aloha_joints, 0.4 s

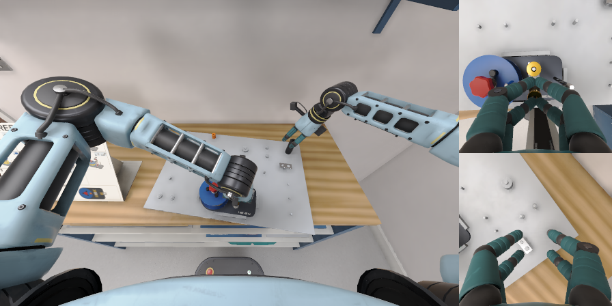R joints 94 57 -100 93 -85 67 -99, 551 -249 143, 20 21 -96, 71 -71 -1, 37, tips 19 -27 131, 19 27 131, -19 27 131, -19 -27 131. L joints 101 11 -111 120 -106 71 12, 342 -29 98, 26 -5 -97, -19 -98 0, 0, tips 19 6 130, 19 -7 130, -19 -5 129, -19 7 129. Torso joints 751. Base. Head 0 52. Camera 128 -2 585, 62 0 -78, 0 -100 0
[1.758, 0.193, -1.930, 2.103, -1.853, 1.242, 0.207, 0.00, 0.019, 0.006, 0.130, 0.019, -0.007, 0.130, -0.019, -0.005, 0.129, -0.019, 0.007, 0.129, 1.647, 0.992, -1.743, 1.630, -1.485, 1.167, -1.733, 0.33, 0.019, -0.027, 0.131, 0.019, 0.027, 0.131, -0.019, 0.027, 0.131, -0.019, -0.027, 0.131, 0.751, 0.000, 0.000, 0.000, 0.001, 0.899]

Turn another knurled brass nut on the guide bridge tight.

[1.778, 0.323, -1.984, 2.118, -1.746, 0.948, -0.985, 0.00, 0.019, 0.005, 0.129, 0.019, -0.003, 0.129, -0.019, -0.003, 0.129, -0.019, 0.005, 0.129, 1.645, 0.989, -1.744, 1.626, -1.486, 1.165, -1.734, 0.33, 0.019, -0.027, 0.131, 0.019, 0.027, 0.131, -0.019, 0.028, 0.132, -0.019, -0.027, 0.131, 0.753, 0.000, 0.000, 0.000, 0.001, 0.899]
